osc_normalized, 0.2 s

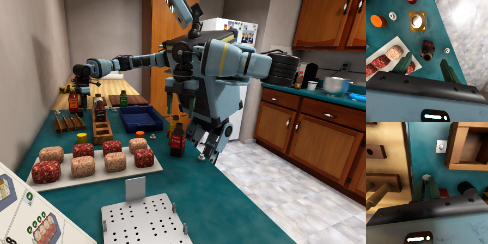R 552 -416 30, 0 -1 -100, 0 100 -1, 14. L 399 309 169, 0 0 -100, -52 86 0, 72. Base. Camera 852 867 378, -61 -72 -32, -78 62 7

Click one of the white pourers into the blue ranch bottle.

[-0.009, 0.043, 0.150, 0.000, 0.000, 0.021, 0.85, 0.000, 0.000, 0.000, 0.000, 0.000, 0.000, -0.31, 0.000, 0.000, 0.000]
